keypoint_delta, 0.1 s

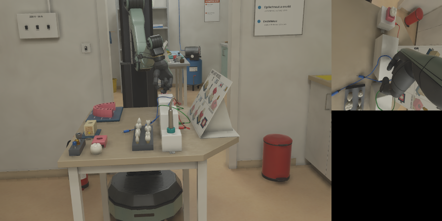R -42 375 1766, -13 77 -62, 52 59 62, 14, tips 22 33 129, 23 79 130, 8 52 90, -13 48 80. Base. Camera 550, -1 26 96, 100 3 0

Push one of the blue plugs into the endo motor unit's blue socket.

R447511476524511504531509514t501499500i499500500m500500500r500500500 B500500500
